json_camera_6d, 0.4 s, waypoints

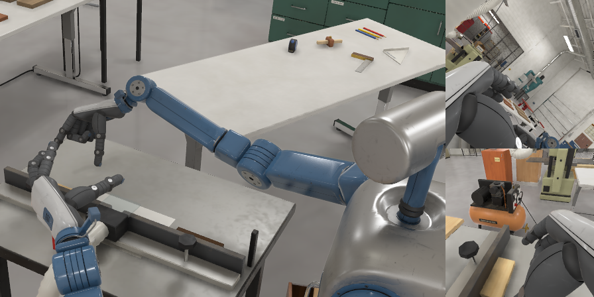R -443 12 1883, -33 94 -3, -90 -31 30, 92, tips 21 -11 176, 21 144 178, 9 62 105, -14 57 94, -31 56 84. L -307 37 1367, 31 -51 80, 91 41 -9, 136, tips 21 15 175, 30 -148 177, 6 -149 178, -18 -150 173, -40 -147 146. Camera 2075, 9 -85 -52
{"right": {"position": [-0.443, 0.012, 1.883], "rotation": [-0.279, -0.124, -0.952, -0.902, -0.307, 0.304], "gripper": 0.092, "thumb": [0.021, -0.011, 0.176], "index": [0.021, 0.144, 0.178], "middle": [0.009, 0.062, 0.105], "ring": [-0.014, 0.057, 0.094], "little": [-0.031, 0.056, 0.084]}, "left": {"position": [-0.307, 0.037, 1.367], "rotation": [0.280, -0.756, -0.592, 0.909, 0.406, -0.089], "gripper": 0.136, "thumb": [0.021, 0.015, 0.175], "index": [0.030, -0.148, 0.177], "middle": [0.006, -0.149, 0.178], "ring": [-0.018, -0.150, 0.173], "little": [-0.040, -0.147, 0.146]}}

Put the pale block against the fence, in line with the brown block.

{"right": {"position": [-0.439, 0.009, 1.884], "rotation": [-0.277, -0.127, -0.952, -0.905, -0.299, 0.303], "gripper": 0.092, "thumb": [0.022, -0.011, 0.176], "index": [0.022, 0.144, 0.178], "middle": [0.009, 0.062, 0.105], "ring": [-0.014, 0.058, 0.094], "little": [-0.030, 0.056, 0.084]}, "left": {"position": [-0.308, 0.038, 1.367], "rotation": [0.280, -0.755, -0.594, 0.909, 0.407, -0.089], "gripper": 0.136, "thumb": [0.021, 0.015, 0.175], "index": [0.030, -0.148, 0.177], "middle": [0.006, -0.149, 0.178], "ring": [-0.018, -0.150, 0.173], "little": [-0.040, -0.147, 0.146]}}
